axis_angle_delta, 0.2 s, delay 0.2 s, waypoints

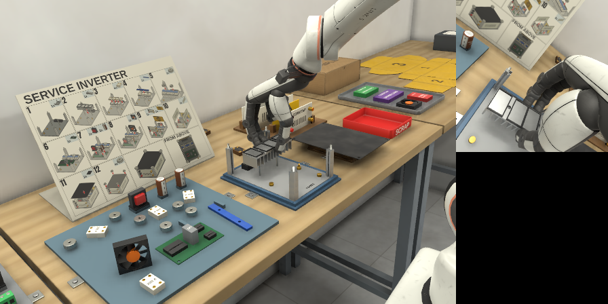R 576 -190 79, 0 0 -100, 99 -11 0, 38, tips 22 37 176, 34 95 178, 9 96 177, -14 61 79, -31 60 72. Base. Camera 9 607 512, 60 -68 -42, -77 -63 -7

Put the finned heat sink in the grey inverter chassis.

position: -0.1 0.1 -0.6; rotation: -0.17 0.97 -0.18 0.5; gripper: 2.4; thumb: 0.4 3.6 -1.2; index: -0.2 -1.8 -0.5; middle: -0.1 -1.8 -0.7; ring: 0.0 0.0 0.0; little: 0.1 0.0 0.0
base: 0.0 0.0 0.0
